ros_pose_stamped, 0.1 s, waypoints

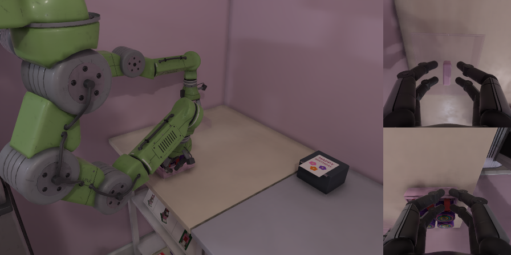R 404 -1 59, 0 39 -92, -100 1 0, 7, tips 18 -11 146, 18 11 147, -18 13 147, -18 -13 147. L 682 279 57, 0 0 -100, 0 -100 0, 36, tips 18 26 147, 18 -26 147, -18 -26 147, -18 26 147. Base. Camera -31 -724 654, 51 72 -47, 81 -58 1
right_pose: {position: {x: 0.4036, y: -0.0013, z: 0.0588}, orientation: {x: -0.690, y: 0.696, z: 0.138, w: 0.140}}
right_gripper: {position: 0.0065}
right_thumb: {thumb_x: 0.0184, thumb_y: -0.0113, thumb_z: 0.1464}
right_index: {index_x: 0.0184, index_y: 0.0112, index_z: 0.1468}
right_middle: {middle_x: -0.0184, middle_y: 0.0126, middle_z: 0.1470}
right_ring: {ring_x: -0.0184, ring_y: -0.0126, ring_z: 0.1467}
left_pose: {position: {x: 0.6816, y: 0.2794, z: 0.0569}, orientation: {x: -1.000, y: 0.002, z: 0.000, w: 0.000}}
left_gripper: {position: 0.0358}
left_thumb: {thumb_x: 0.0184, thumb_y: 0.0258, thumb_z: 0.1467}
left_index: {index_x: 0.0184, index_y: -0.0260, index_z: 0.1466}
left_middle: {middle_x: -0.0184, middle_y: -0.0260, middle_z: 0.1467}
left_ring: {ring_x: -0.0184, ring_y: 0.0259, ring_z: 0.1466}
base: {forward: 0.0000, left: 0.0000, turn_left: 0.000}

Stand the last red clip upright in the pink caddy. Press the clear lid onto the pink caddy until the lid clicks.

right_pose: {position: {x: 0.4035, y: -0.0014, z: 0.0592}, orientation: {x: -0.691, y: 0.694, z: 0.143, w: 0.144}}
right_gripper: {position: 0.0140}
right_thumb: {thumb_x: 0.0184, thumb_y: -0.0168, thumb_z: 0.1464}
right_index: {index_x: 0.0184, index_y: 0.0167, index_z: 0.1468}
right_middle: {middle_x: -0.0184, middle_y: 0.0061, middle_z: 0.1425}
right_ring: {ring_x: -0.0184, ring_y: -0.0061, ring_z: 0.1422}
left_pose: {position: {x: 0.6821, y: 0.2795, z: 0.0554}, orientation: {x: -1.000, y: 0.007, z: -0.001, w: 0.001}}
left_gripper: {position: 0.0351}
left_thumb: {thumb_x: 0.0184, thumb_y: 0.0259, thumb_z: 0.1467}
left_index: {index_x: 0.0184, index_y: -0.0256, index_z: 0.1467}
left_middle: {middle_x: -0.0184, middle_y: -0.0259, middle_z: 0.1470}
left_ring: {ring_x: -0.0184, ring_y: 0.0262, ring_z: 0.1456}
base: {forward: -0.0002, left: 0.0000, turn_left: 0.000}
